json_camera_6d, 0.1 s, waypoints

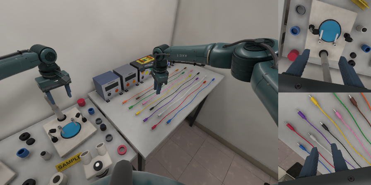R 97 -14 642, 0 75 66, -24 -64 73, 28. L -367 25 553, -10 79 61, -64 42 -64, 63. Base. Camera 1372, 0 -76 -65
{"right": {"position": [0.097, -0.014, 0.642], "rotation": [-0.972, 0.156, -0.177, -0.235, -0.638, 0.733], "gripper": 0.028}, "left": {"position": [-0.367, 0.025, 0.553], "rotation": [0.758, 0.458, -0.464, -0.644, 0.416, -0.642], "gripper": 0.063}, "base": [0.000, 0.000, 0.000]}

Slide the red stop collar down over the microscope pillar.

{"right": {"position": [0.097, -0.013, 0.642], "rotation": [-0.970, 0.167, -0.178, -0.244, -0.636, 0.732], "gripper": 0.028}, "left": {"position": [-0.301, 0.060, 0.549], "rotation": [0.879, 0.383, -0.284, -0.449, 0.465, -0.763], "gripper": 0.063}, "base": [0.000, 0.000, 0.000]}
